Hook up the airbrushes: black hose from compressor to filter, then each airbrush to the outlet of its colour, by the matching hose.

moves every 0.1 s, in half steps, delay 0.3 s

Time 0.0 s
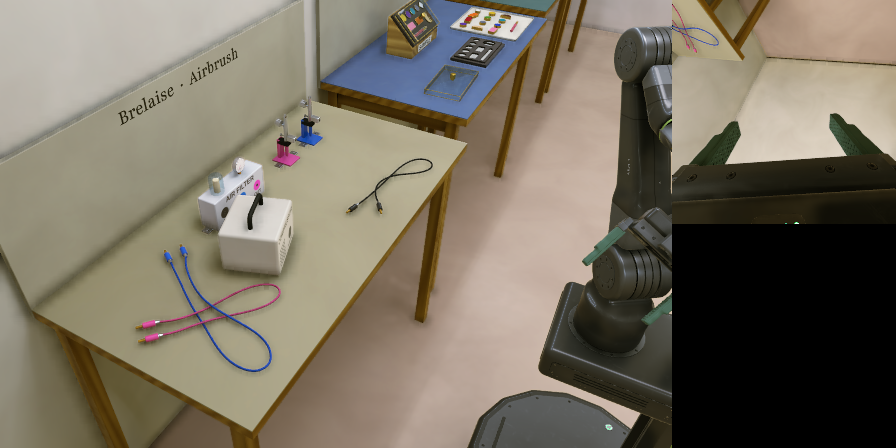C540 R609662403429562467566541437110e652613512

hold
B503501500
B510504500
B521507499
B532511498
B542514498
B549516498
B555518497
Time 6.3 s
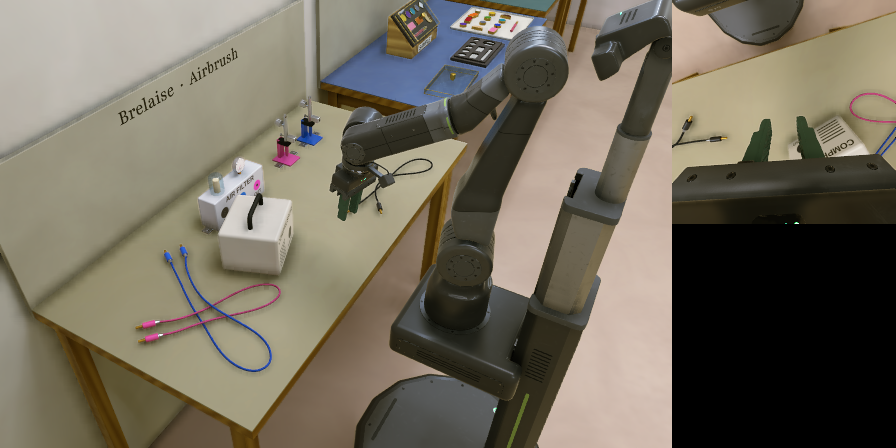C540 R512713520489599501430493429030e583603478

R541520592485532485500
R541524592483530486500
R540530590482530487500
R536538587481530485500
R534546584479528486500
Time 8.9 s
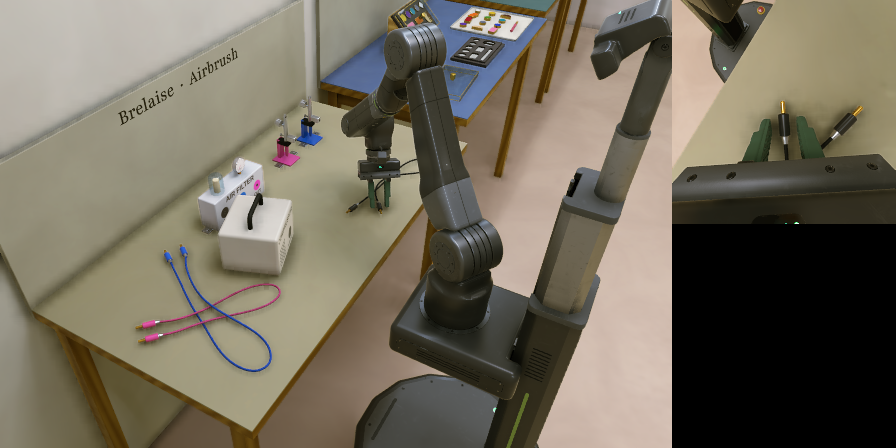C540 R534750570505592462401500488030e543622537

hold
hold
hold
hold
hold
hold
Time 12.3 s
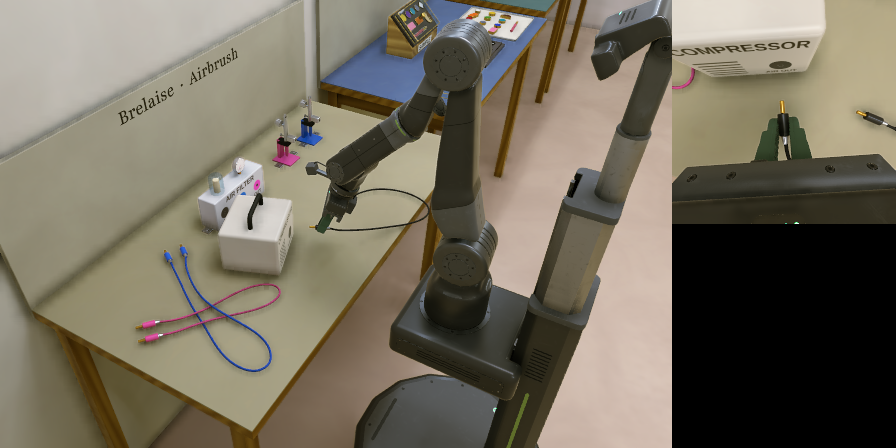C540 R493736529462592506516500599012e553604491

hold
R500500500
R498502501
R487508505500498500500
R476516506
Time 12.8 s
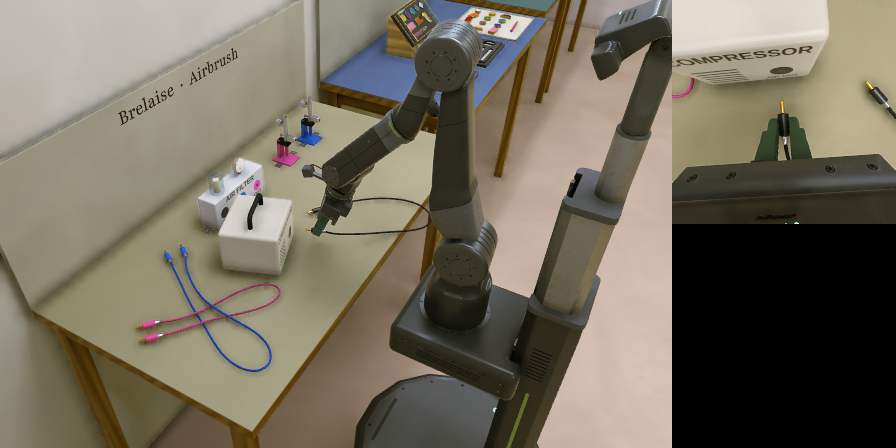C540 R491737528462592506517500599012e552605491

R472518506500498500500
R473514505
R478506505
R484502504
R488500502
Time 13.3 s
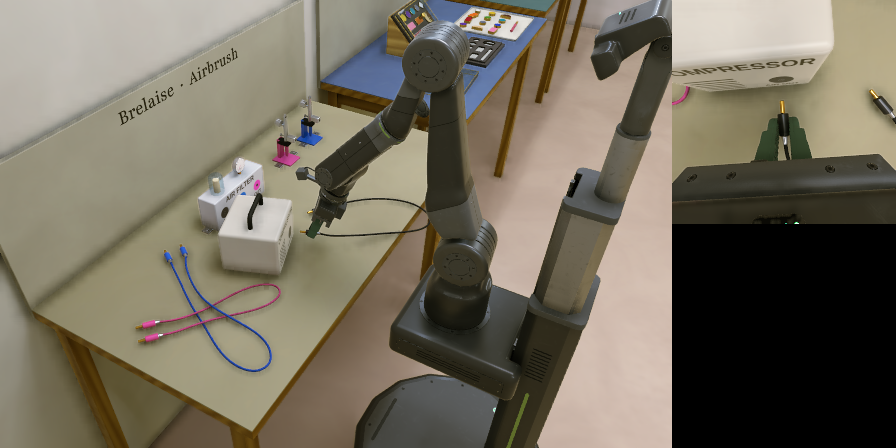C540 R486740530462592506516500599012e544607494

R489500501
R489500501
R489500501
R488498502
R488498502
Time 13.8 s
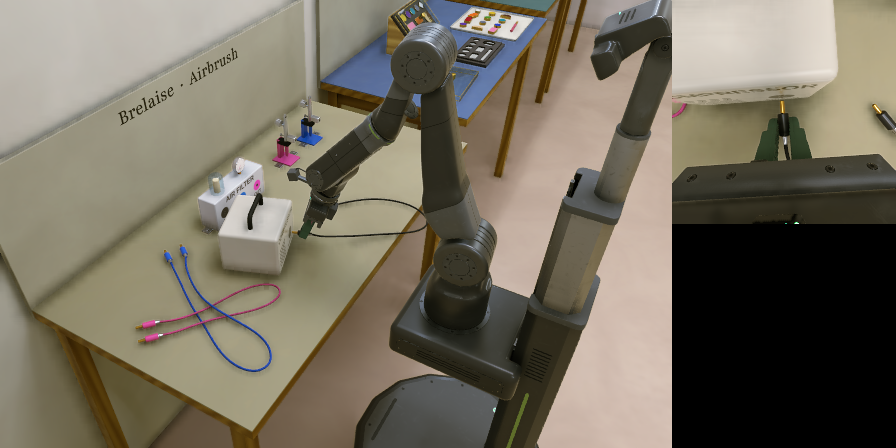C540 R482741531462592506516500599012e542608495

R485500501
R485498501
R488500502501498502500
R486500503
hold
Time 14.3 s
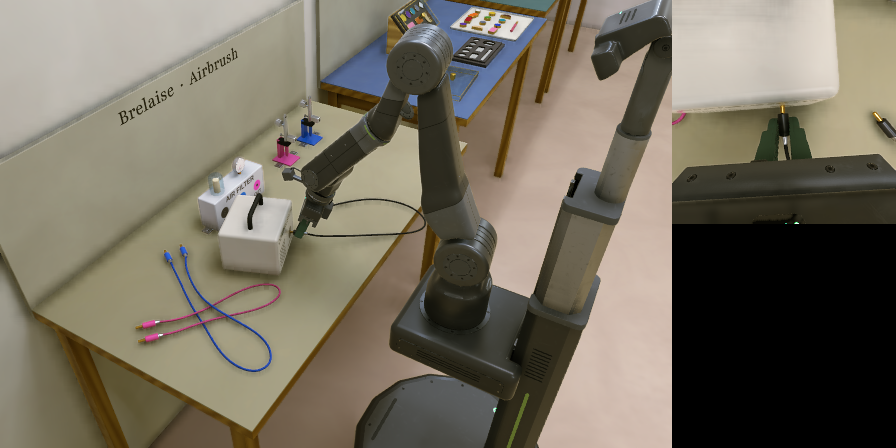C540 R479741531463593506516500599012e540608495

hold
hold
R483502502500500504500
R479504503
R479506503
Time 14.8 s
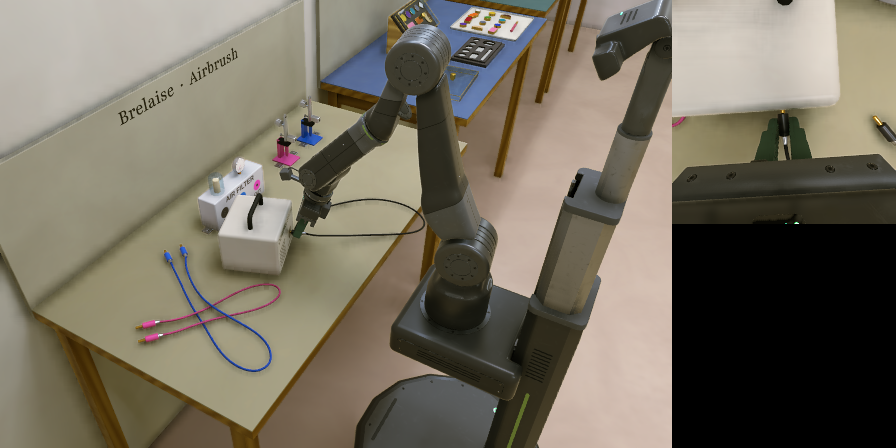C540 R479741531463593505515500599012e539609495

R479508503502500504500
hold
hold
R485506501
R491504500
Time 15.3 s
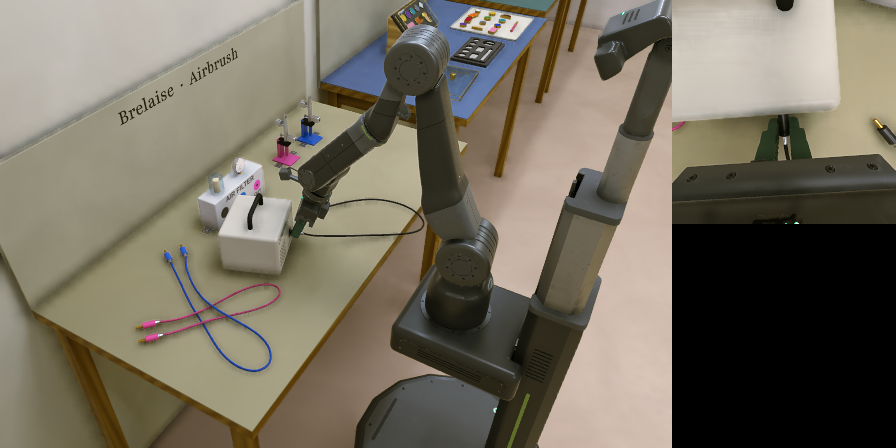C540 R478741532462592506515500599012e538609496

R498502501500500500500
R502500499499500498500
R502500499
R502500499
hold
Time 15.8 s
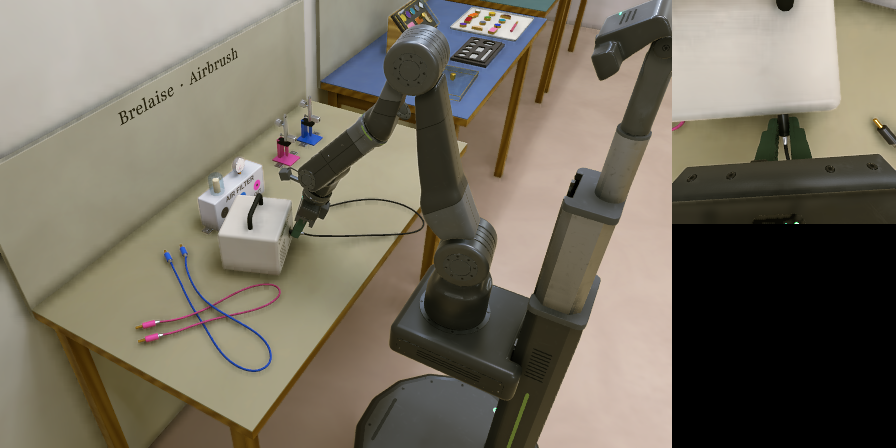C540 R478741532462592506515500599012e539609495

hold
hold
R502500499500500500516
hold
hold
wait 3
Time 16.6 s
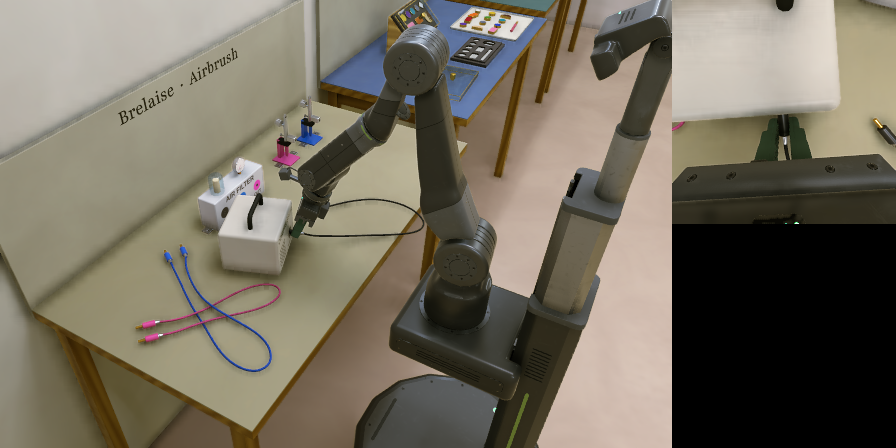C540 R478741531462592506515500599028e539609495

hold
hold
R504498498
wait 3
R504484500500500500512
R511468499502498499500
R520452496505490497500
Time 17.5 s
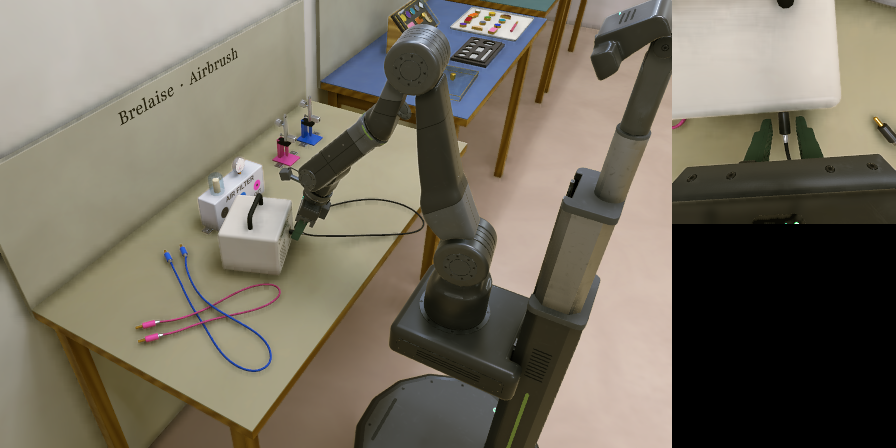C540 R478741531462592506515500599028e539609495

R525444491510480497500
R522442490516466496500
R515444490522454495500
R499446489524450494500
R484448491524448494500
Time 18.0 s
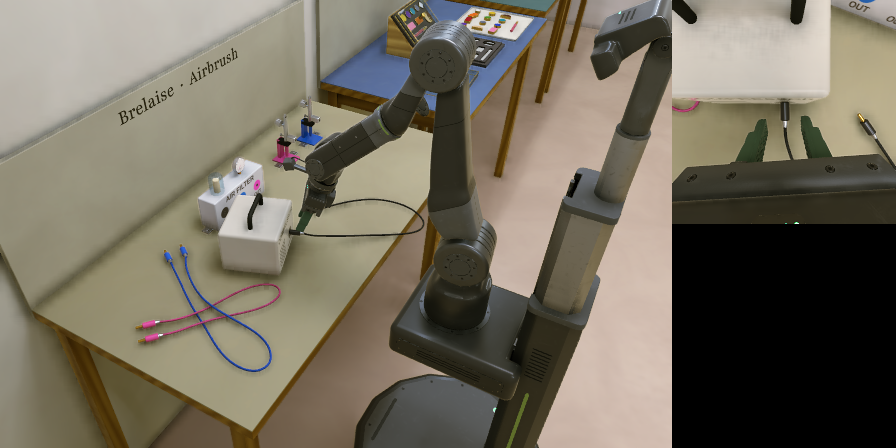C540 R483729530463593507500493600040e553604489

R468456492524446494500
R462464493525446496500
R458468493522446495500
R456468494520444496500
R453470494520444496500
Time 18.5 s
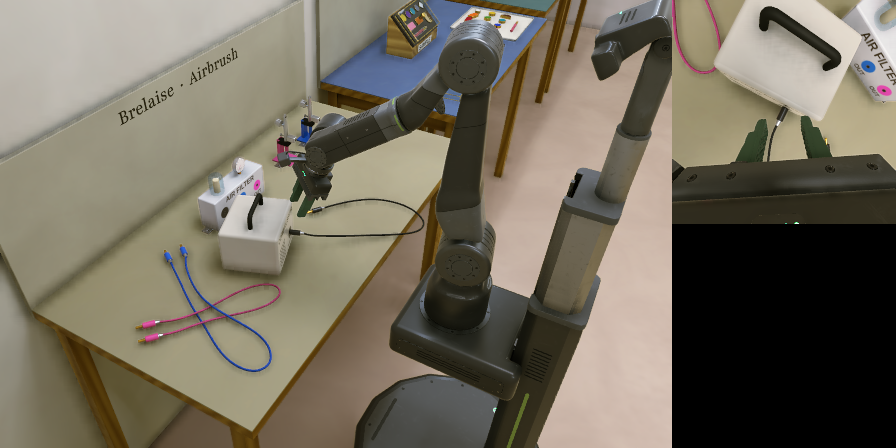C540 R477716528464593510453473584040e561603486

R455470493519444497500
R455472493519446497500
R456474494516448496500
R461482496514454497500
R467490498511462499500
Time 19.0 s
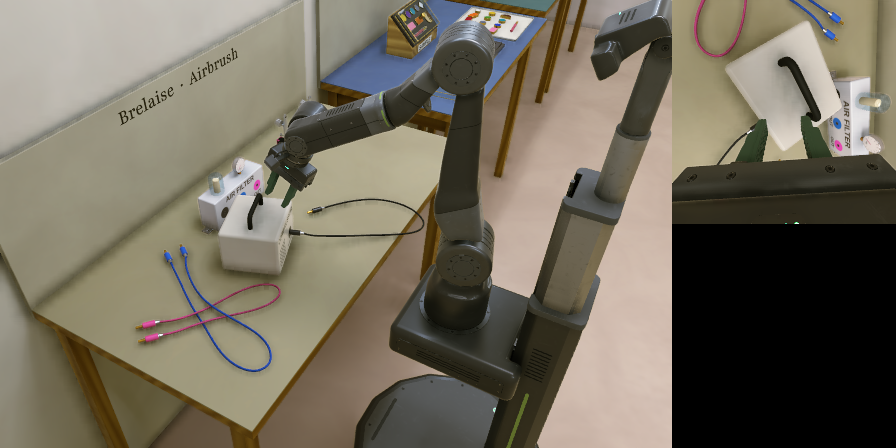C540 R465708526463593509418463544040e557604486

R474508498506474499500
R481520499504488498500
R491516500502496499500
R498506501
hold
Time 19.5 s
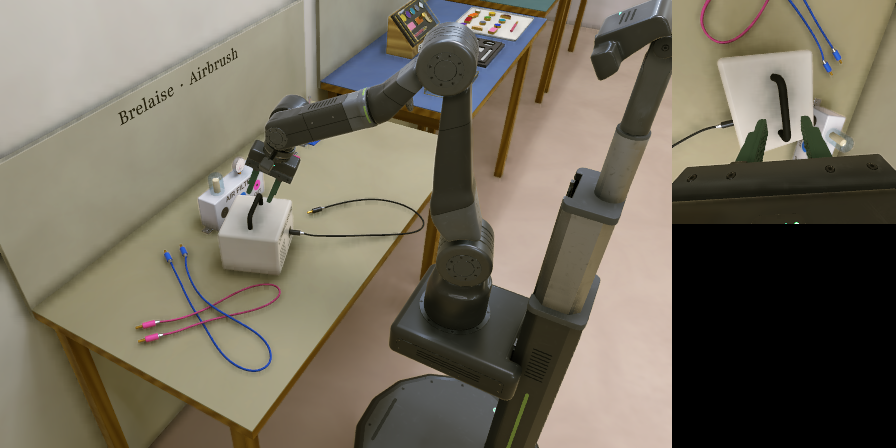C540 R457708525464593506408463515040e550605488

hold
hold
R502498499
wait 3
R498512501499500503500
R494526501
R490532503
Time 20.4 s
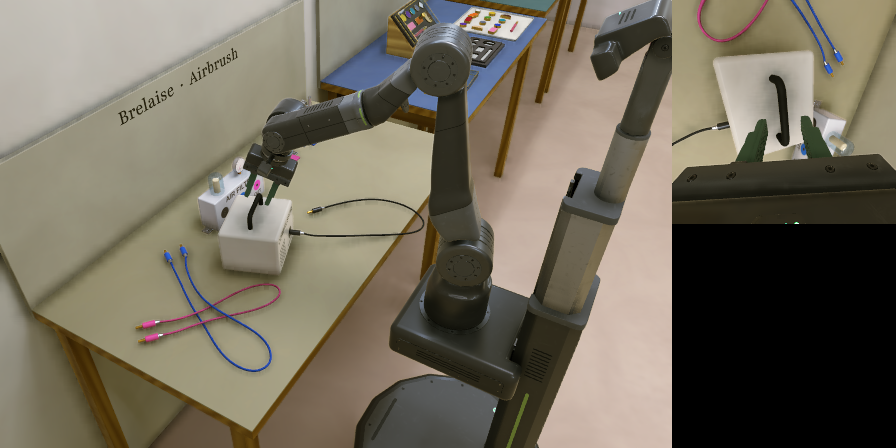C540 R456709525464593506408463514040e549605488

R489530501
R492522502
R496516500
hold
R500502500
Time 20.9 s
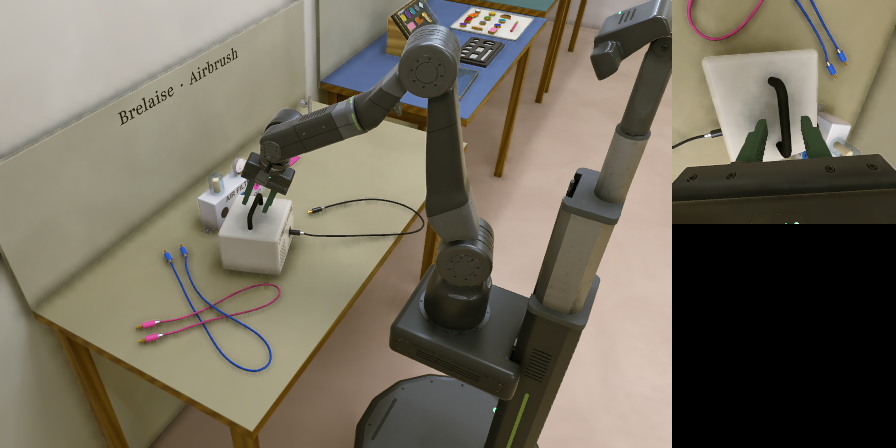C540 R454716526463593505409462514040e543607489

hold
R502498499500500500460
R502498499
hold
hold
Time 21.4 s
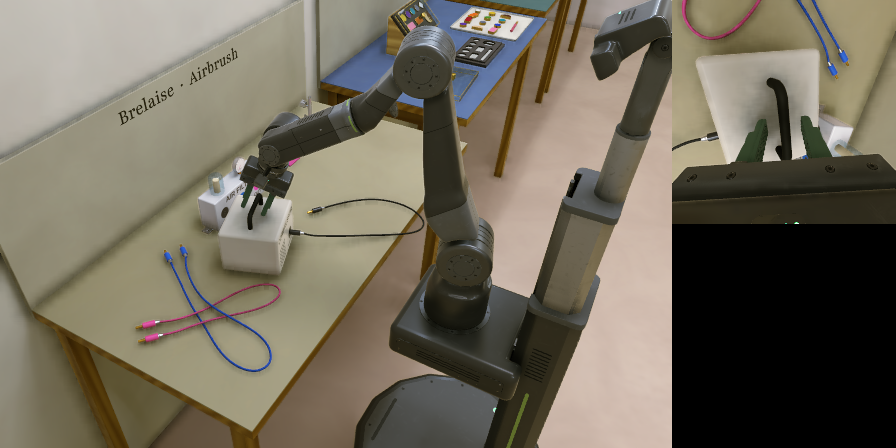C540 R453717526463593506409462514040e542607489

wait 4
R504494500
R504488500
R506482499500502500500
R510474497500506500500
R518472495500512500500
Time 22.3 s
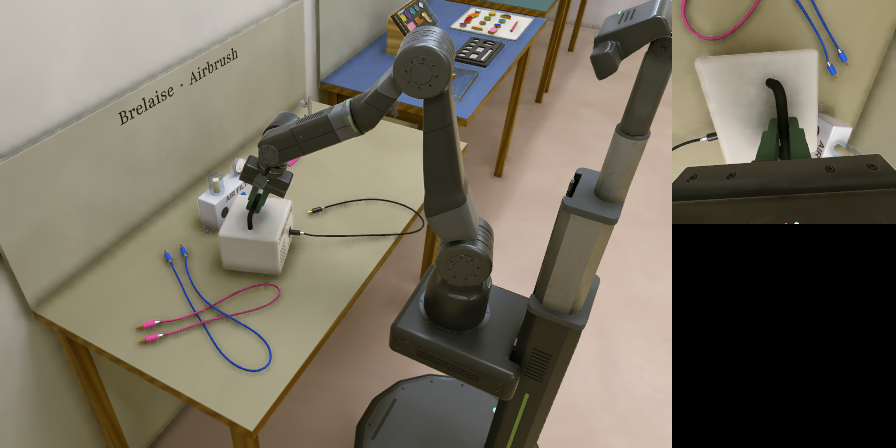C540 R453717526463593506409462515011e542607489

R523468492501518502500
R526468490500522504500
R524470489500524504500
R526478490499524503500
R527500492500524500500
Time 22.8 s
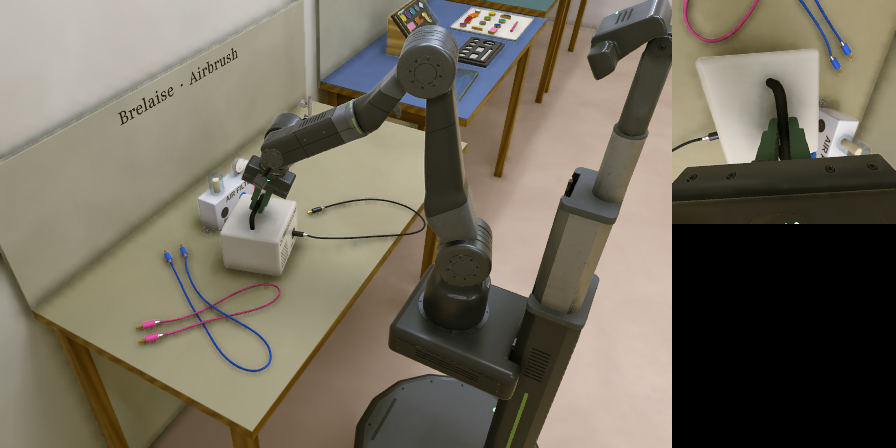C540 R457716525465593510410464524011e546606487

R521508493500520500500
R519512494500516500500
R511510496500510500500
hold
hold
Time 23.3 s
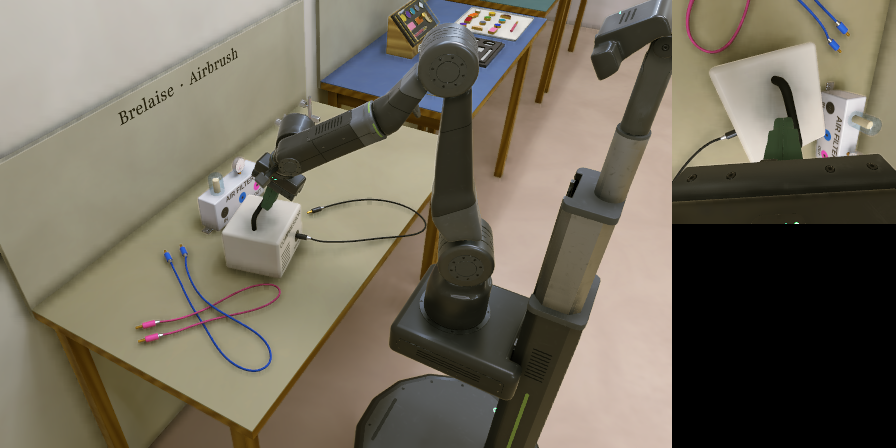C540 R463714523466592517418462542000e551604485

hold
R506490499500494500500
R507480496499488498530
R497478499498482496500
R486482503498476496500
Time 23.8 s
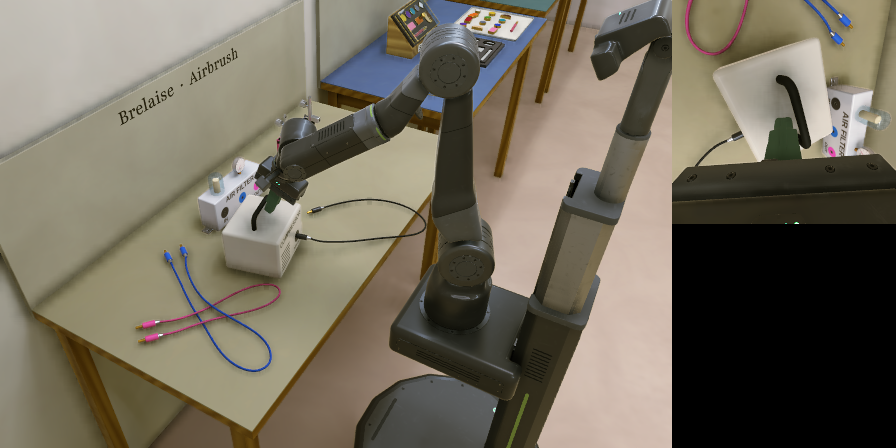C540 R464714522466592518418462543000e552604485

R480490509500476496500
R480494509500478496500
R487498505
R496498502499496498500
R502498499
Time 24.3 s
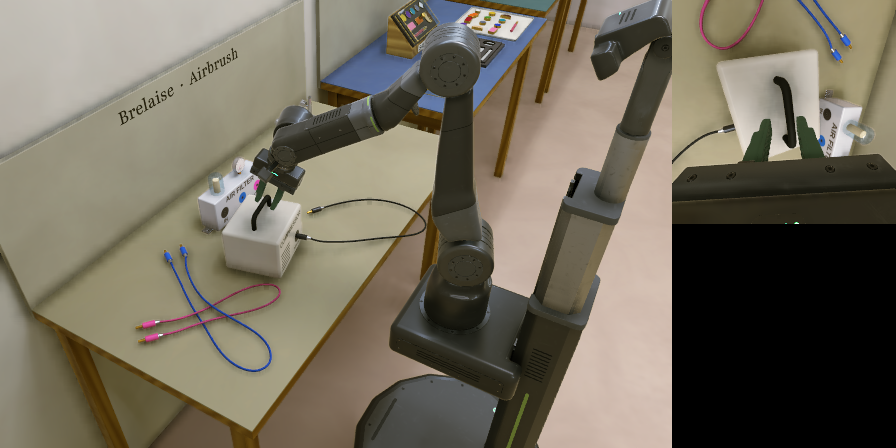C540 R460710523467594510410465527030e551605486

hold
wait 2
R496512502498502501500
R490526503499504503500
R489530504501504502500
R490528503
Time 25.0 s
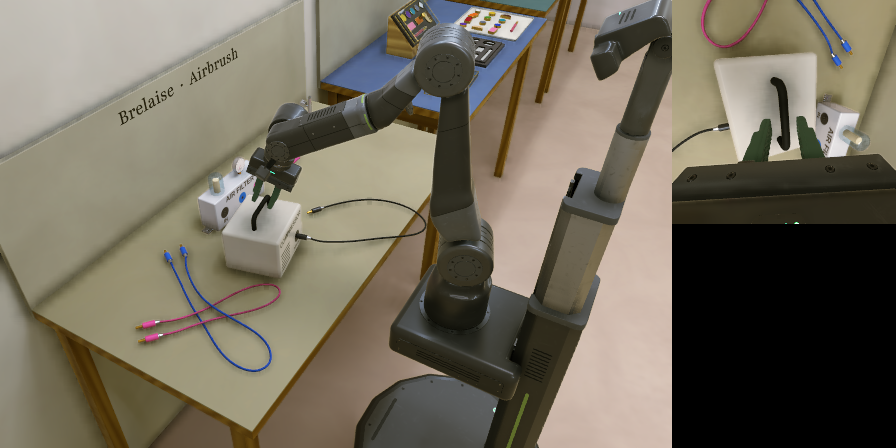C540 R460710523467594509409466525030e549605487

R495522503
R496516502
R498508501
hold
hold
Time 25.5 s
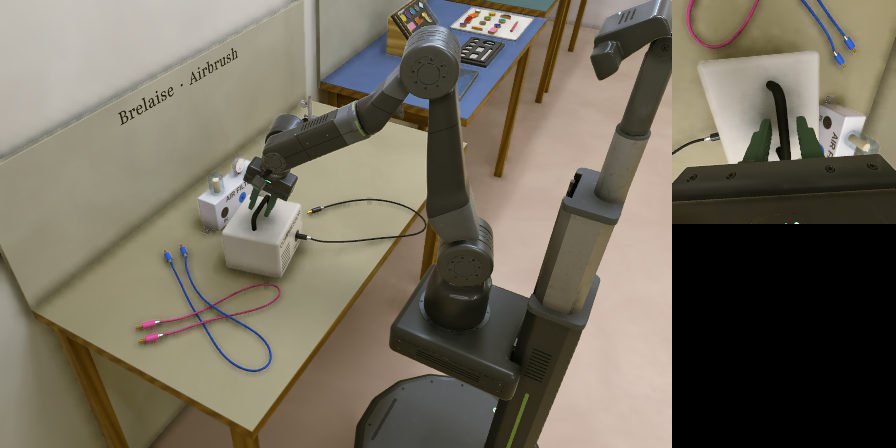C540 R457718524467594510410465527030e543607488

R502498499500500500470
hold
hold
hold
hold
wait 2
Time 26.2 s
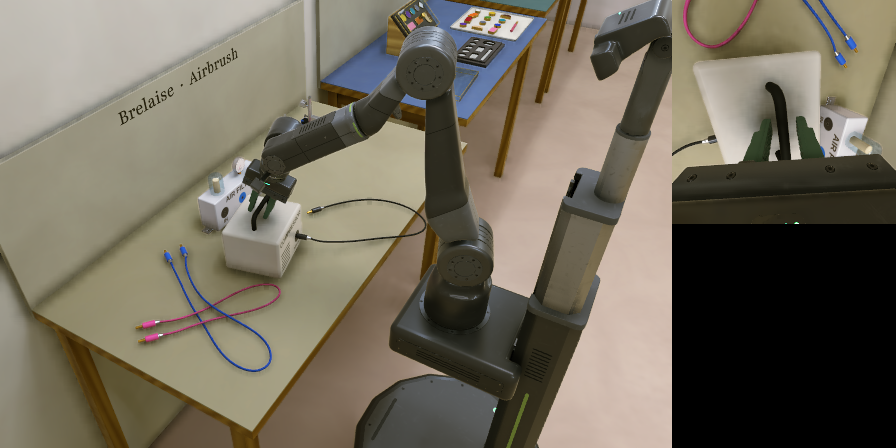C540 R457718524467594510410466527011e543607488

hold
R501492502
R503488501
R503482501
R502478499
R500476500
hold
R503476501
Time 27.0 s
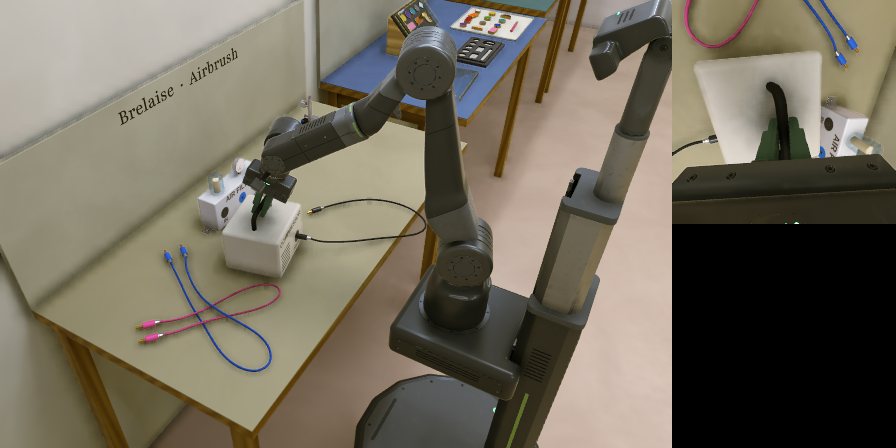C540 R457718524467594510410466527011e543607488

hold
hold
R508478498501504502500
R510478497501506502500
R516478496500508500500
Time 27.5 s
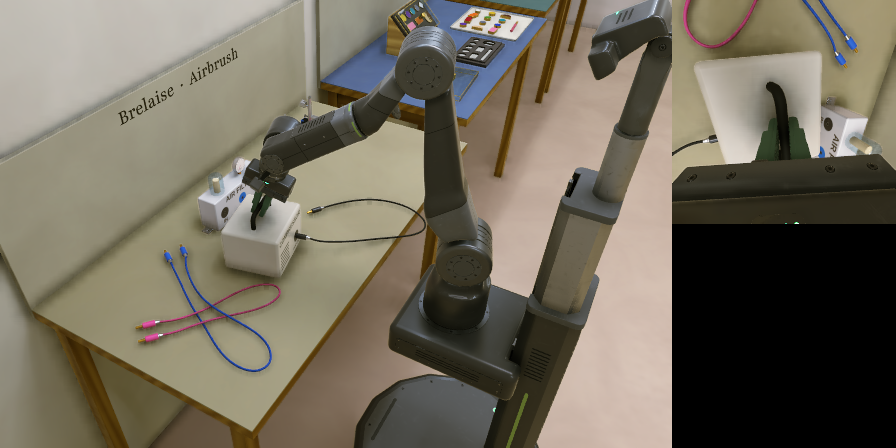C540 R456718524467594510410466527011e543607488

R518478495500510500500
R519480494501514502500
R521462493501514502500
R523462492500512500500
R522468495501512502500
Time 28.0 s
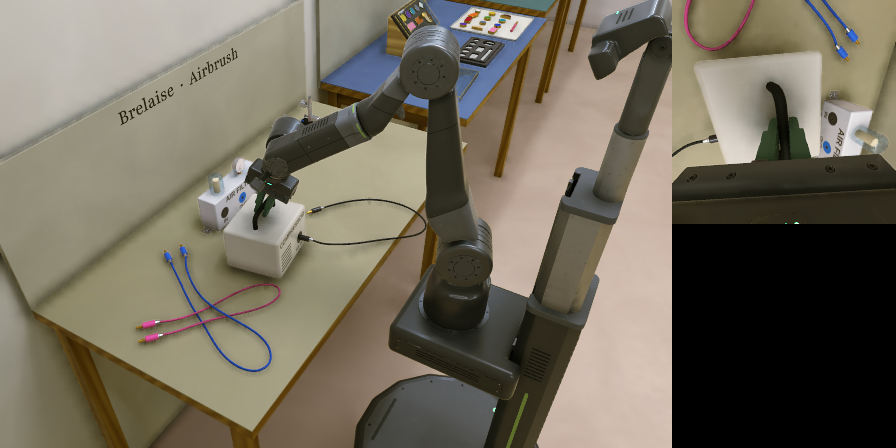C540 R459718524468594513413466536011e545606487

R519484497500512500500
R514482497500510500500
R509484495
R507488496
R505492497
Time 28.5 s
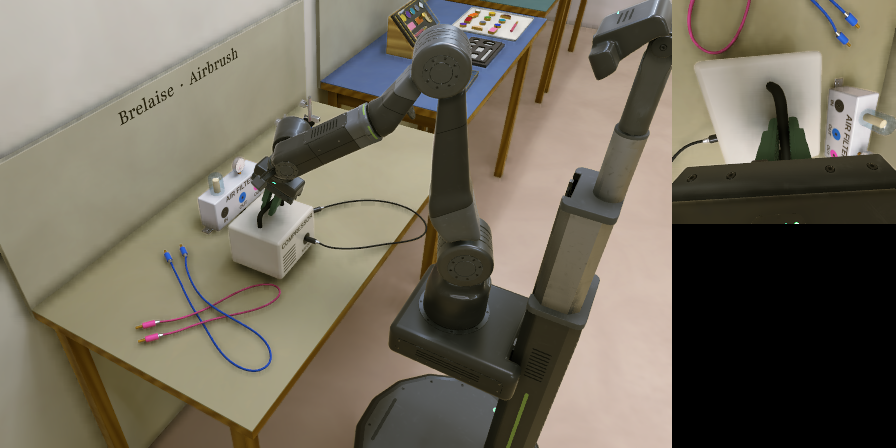C540 R463716523471594516418466546011e549605486

R504492500
hold
hold
hold
R505484497501500502500
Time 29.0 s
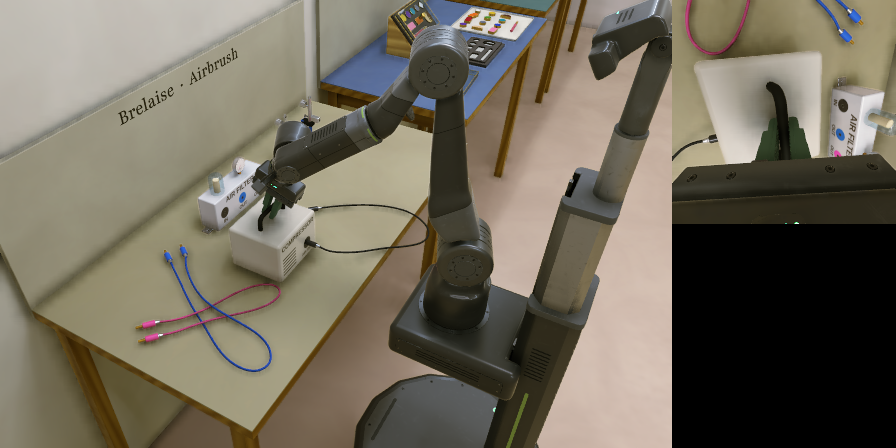C540 R463718523470594517418466546011e548605486

R502506499501500502515
hold
R504506500
hold
hold
hold
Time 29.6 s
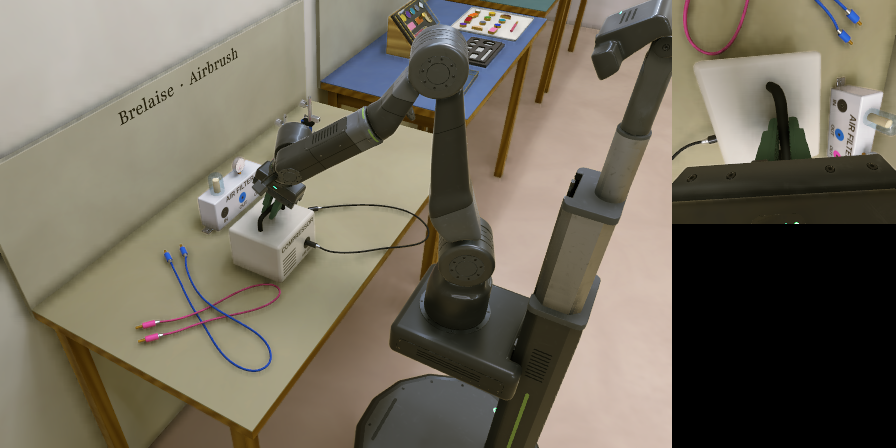C540 R463718523469594517418465546013e547605486

hold
hold
hold
hold
hold
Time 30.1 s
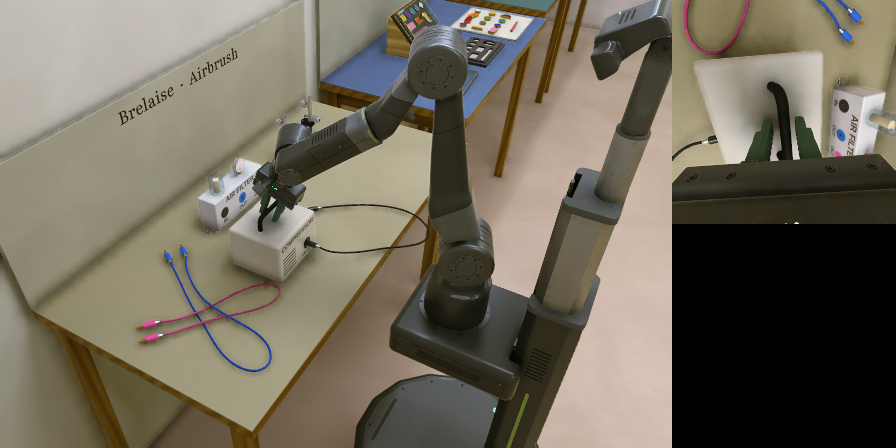C540 R463719523470594517418465546026e547606486

R505486497500500500504
R511470494
R517452493
R524446498498504501500
R538456523495514503500
R548472554491524505500
R548492572488530507500
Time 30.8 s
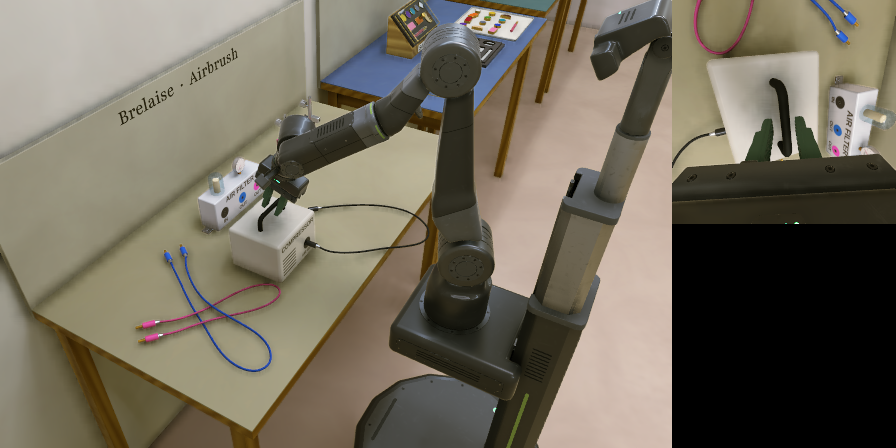C540 R466711522470594517419465547030e555604485

R544510576488534507500
R537532576486534503500
R530548572485532501500
R527556570485532501500
R524558569482532501500
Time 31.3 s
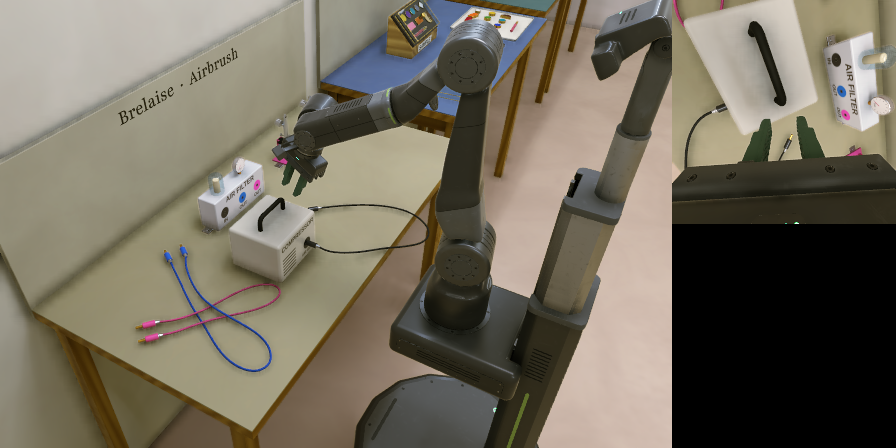C540 R478711539469594515436468570030e559603488

R524558564479530500500
R523560563478528498500
R522556557476524497500
R522554552476522497500
R518550542478518498500
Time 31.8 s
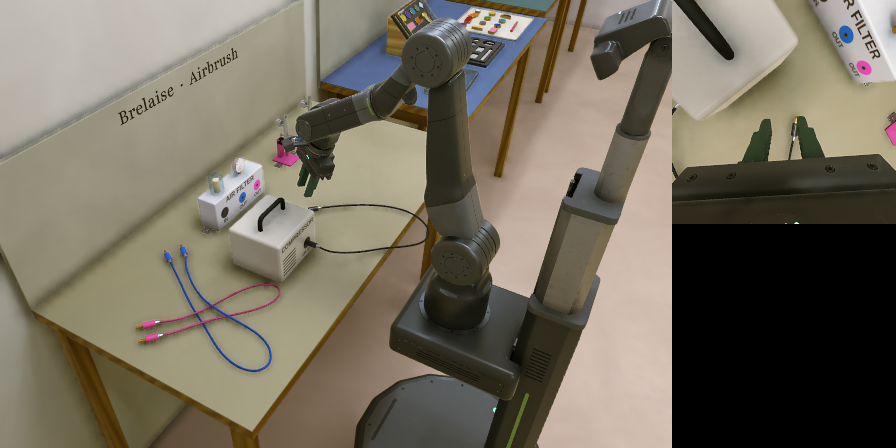C540 R484726557472596506459483590030e545608502

R513546532484514500500
R508540519490508499500
R506532506
R504518498
hold
